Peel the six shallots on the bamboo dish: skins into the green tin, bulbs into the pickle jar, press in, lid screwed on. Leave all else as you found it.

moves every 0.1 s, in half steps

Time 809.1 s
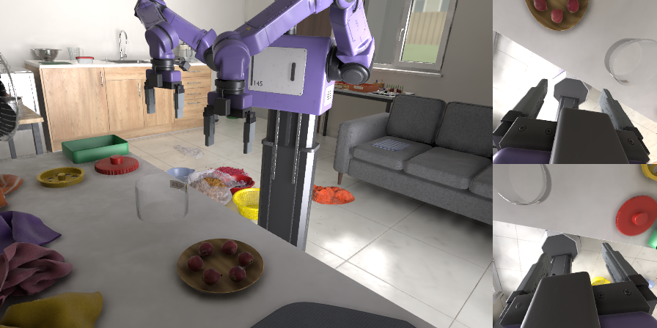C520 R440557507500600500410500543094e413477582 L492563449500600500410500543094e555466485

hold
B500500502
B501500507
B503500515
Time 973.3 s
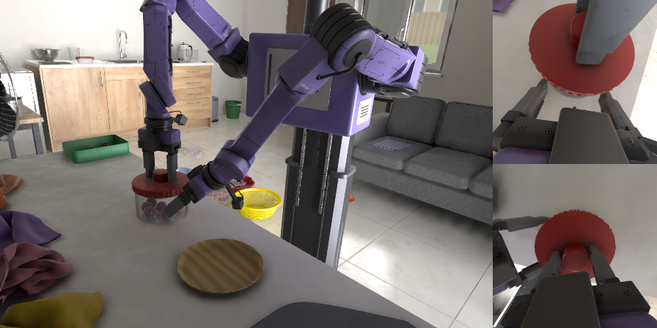C520 R448588457500600499404500529053e444466508 L461603450436571531544500590094e542497412

R500500500500500500495
R500498500
R500498500500500500495
hold
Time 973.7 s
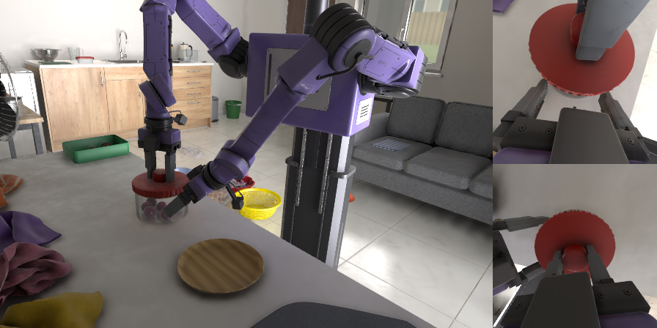C520 R448588457500600499404500529043e445466508 L461603450436571531544500590094e542497412

R500500500500502500495
hold
R500500500500500500495
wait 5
R502502501501542498500 L497498503
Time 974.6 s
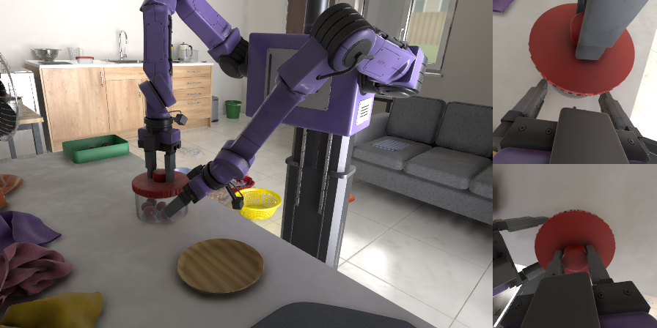C520 R448588457500600499404500529042e445466508 L461603450436571531544500590094e542497412

R502506501501586498500e532486472 L494498505
R502508501501622498500 L492500506
R502508501500634500500 L490500505
R502510501500636500500e553484456
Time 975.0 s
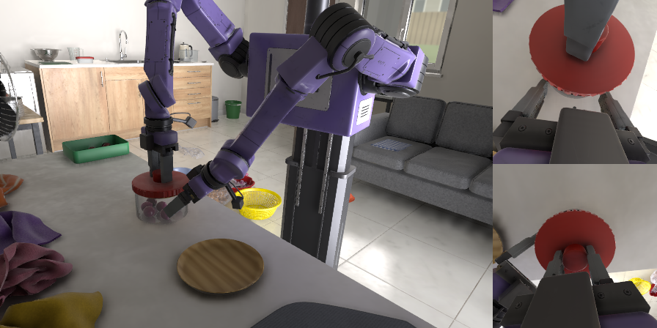C520 R448588457500600500434500575042e451463503 L461603450437571531544500590094e542497413

R502510501500636500500
R502510501500636500500
R502510501501638498500 L490500505
R503510499501638498500
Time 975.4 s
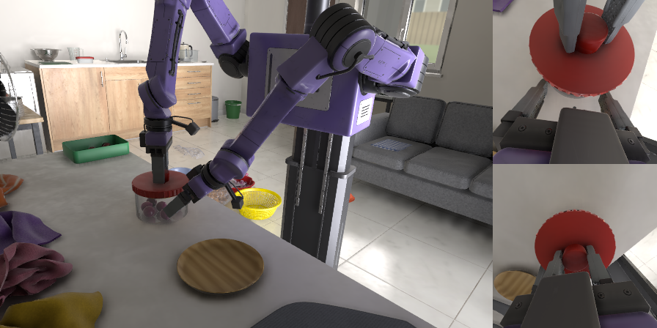C520 R448588457500600500505500600042e460461497 L461603450437571531544500590094e542497413

R502510499501638498500
R502510499500636500500e547502464
R502510499500636500500
R502510499500636500500
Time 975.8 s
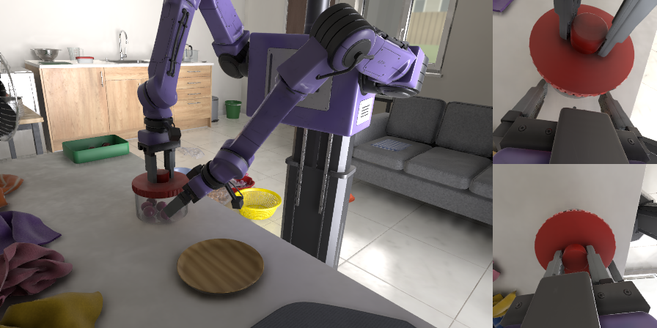C520 R448588457499600500574500568042e468460492 L461603450437571531544500590094e541497413

R502510499501632498500
R501508498500610500500
R501508498500584500500
R502508499500548500500 L497500503
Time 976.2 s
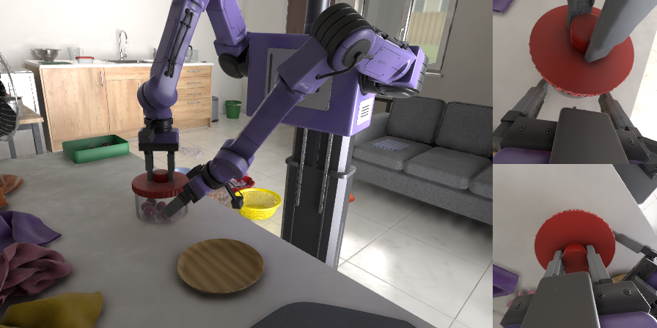C520 R448588457500600500600500509042e474460488 L461603451437571531544500590094e541497413

L502500501
R502506499
L502500499
hold
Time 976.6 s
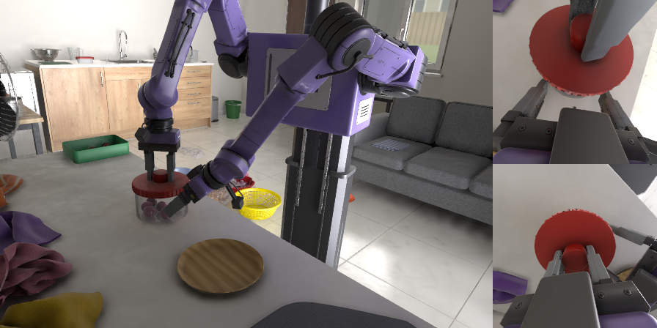C520 R448588457499600500600501500042e476460487 L461603451437571531544500590094e542497413

hold
L500500500
R502506501501500498500
R502506501501522498500 L498500501
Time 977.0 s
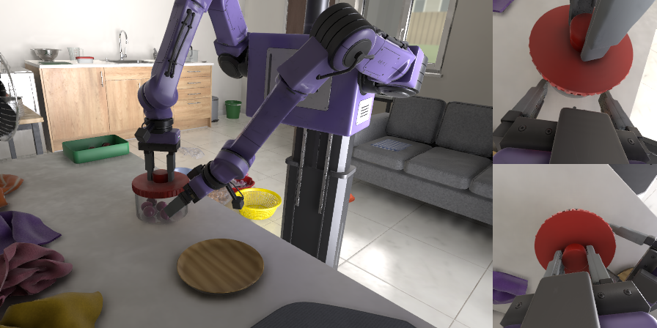C520 R448588457499600500600501499042e476460487 L461603451436571531544500590094e542497412

R502506501501560498500 L495500503
R500506500499584498500 L493500504
R502508499498582499500 L491500503
R502508499498558499500 L493500502
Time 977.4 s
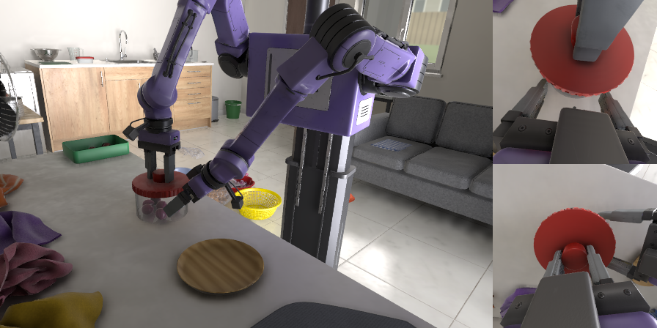C520 R448588457499600500592501461043e479461485 L461603451437571531544500590094e542497412

L501500498
L503500497
hold
R504506499501502498500
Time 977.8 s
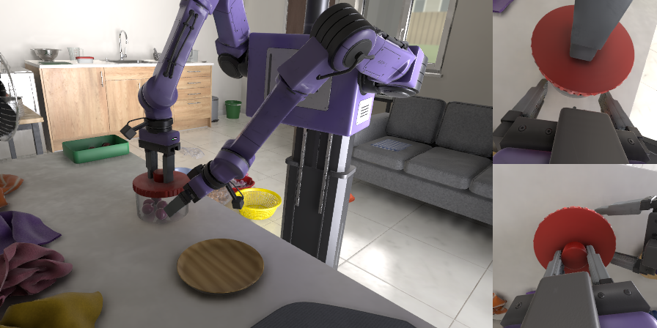C520 R448588457499600500588501453042e481462485 L461603451437571531544500590094e542497412

hold
hold
L499500498
hold
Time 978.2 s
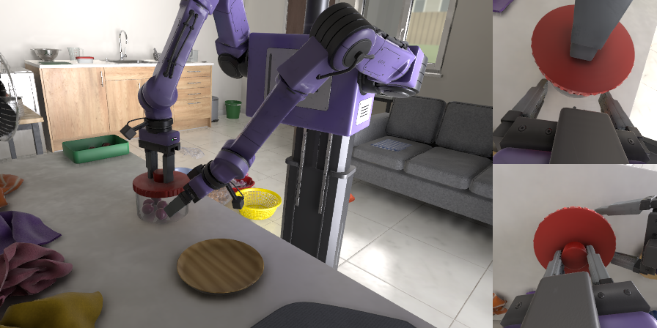C520 R448588457499600500588501453042e481462484 L461603451437571531544500590094e542497412

hold
hold
hold
R502506499501500498540 L503498497
R502506499501500498540 L518484489
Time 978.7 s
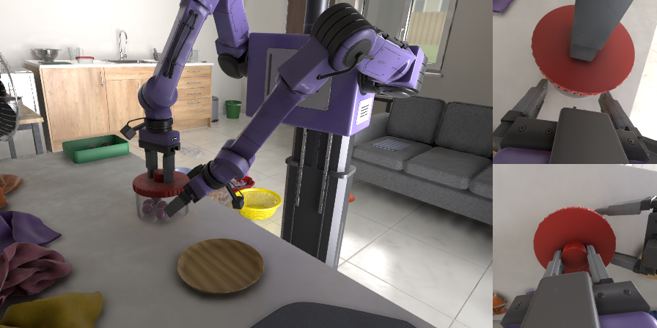C520 R448589457499600500588501453057e481462484 L461603451437571531544500590094e542497412

R502504499501500498538 L537464480
L550436474
R504496501 L556414473
R502474501 L551412478
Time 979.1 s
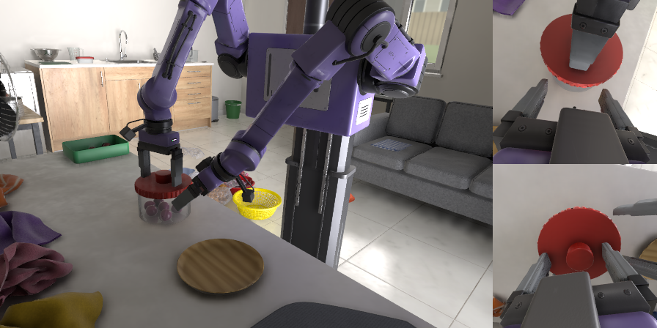C520 R448589457500600500588500453094e481462484 L468595447436571531544500590094e549489409

R500442500e524466532 L541422483
R500408500 L526450491
R500386500
R500390500
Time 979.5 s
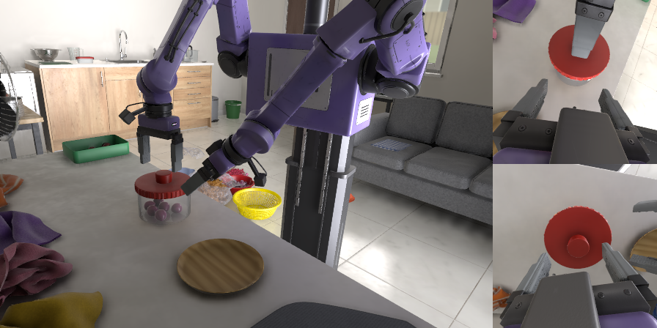C520 R448577457500600500588500453094e486455491 L473585444436571531544500590094e558481407

R500406500
R500440500
hold
hold
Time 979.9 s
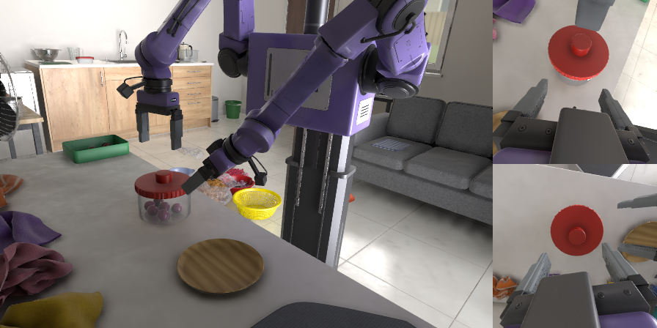C520 R448564457500600500588500453094e492451497 L474584445436571531544500590094e558481407

hold
hold
hold
hold
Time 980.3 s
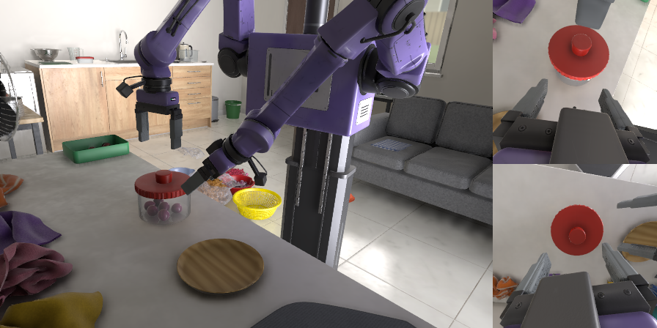C520 R448564457500600500588500453094e492451497 L473584444436571531544500590094e558481407

hold
hold
hold
hold
